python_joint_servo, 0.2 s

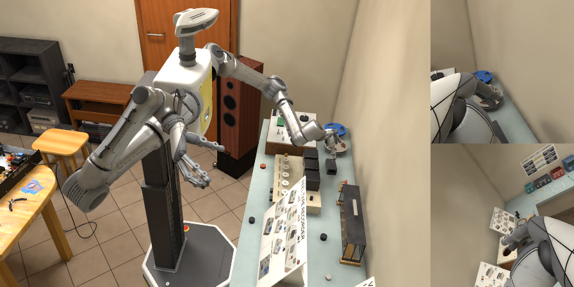R joints -45 66 109 144 -105 105 -49, 259 -535 669, 91 -9 -39, -16 -97 -16, 104, tips 9 -10 133, 25 112 135, 7 113 135, -11 113 131. L joints 49 33 -72 94 14 -103 162, 706 192 212, 54 -4 -84, -13 -99 -3, 104, tips 9 10 133, 26 -112 135, 6 -113 135, -11 -43 71. Torso joints 913. Base. Camera 410 -1264 1305, -16 78 -61, 98 19 -1
right.servo_j([-0.783, 1.147, 1.901, 2.514, -1.841, 1.827, -0.862])
right.gripper.move(0.104)
right.move_thumb(0.009, -0.010, 0.133)
right.move_index(0.025, 0.112, 0.135)
right.move_middle(0.007, 0.113, 0.135)
right.move_ring(-0.011, 0.113, 0.131)
left.servo_j([0.861, 0.582, -1.256, 1.638, 0.242, -1.794, 2.820])
left.gripper.move(0.104)
left.move_thumb(0.009, 0.010, 0.133)
left.move_index(0.026, -0.112, 0.135)
left.move_middle(0.006, -0.113, 0.135)
left.move_ring(-0.011, -0.043, 0.071)
torso.move(0.913)
base.move(0.000, 0.000, 0.000)

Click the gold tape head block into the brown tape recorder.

right.servo_j([-0.784, 1.150, 1.905, 2.516, -1.838, 1.831, -0.858])
left.servo_j([0.860, 0.585, -1.255, 1.641, 0.241, -1.792, 2.821])
left.move_middle(0.007, -0.113, 0.135)
left.move_ring(-0.011, -0.043, 0.072)
base.move(0.012, -0.012, -0.016)
